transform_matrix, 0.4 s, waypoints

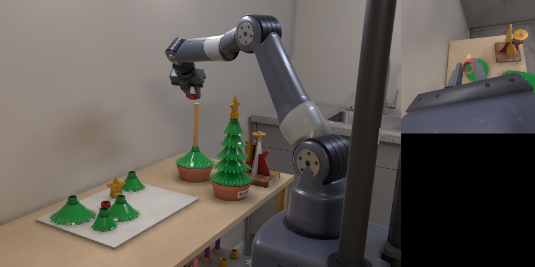R 634 -321 326, 17 -68 -71, -97 -24 0, 28. Base. Camera -239 1067 588, 50 -83 -24, -85 -52 3
matrix: 0.167 -0.971 0.170 0.634 -0.693 -0.239 -0.680 -0.321 0.701 -0.004 -0.713 0.326; gripper: 0.028
base: 0.000 0.000 0.000

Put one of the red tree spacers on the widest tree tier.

matrix: 0.163 -0.971 0.175 0.643 -0.689 -0.239 -0.684 -0.359 0.706 -0.009 -0.708 0.316; gripper: 0.000
